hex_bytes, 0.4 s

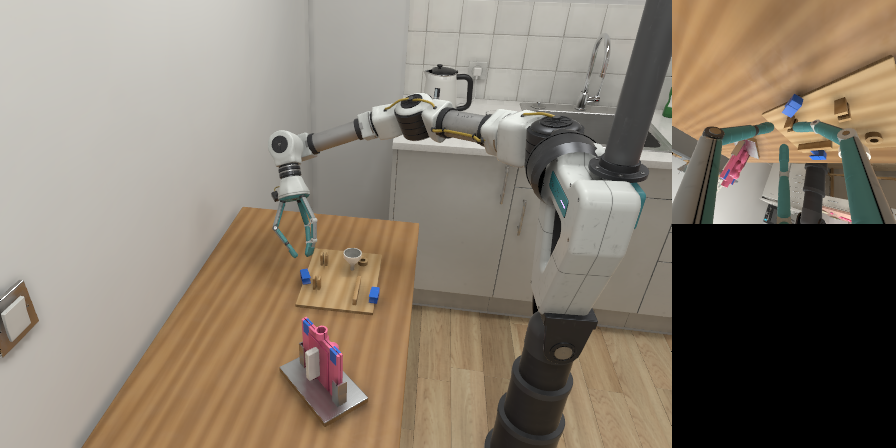R -83 799 1160, 18 79 -58, 96 -2 27, 33, tips 0 -24 199, 20 11 200, -19 11 200. Base. Camera 894, 0 52 85, 100 0 0

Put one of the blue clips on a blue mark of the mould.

9678728A68477B4808CF3800800800800800800800800800800800800
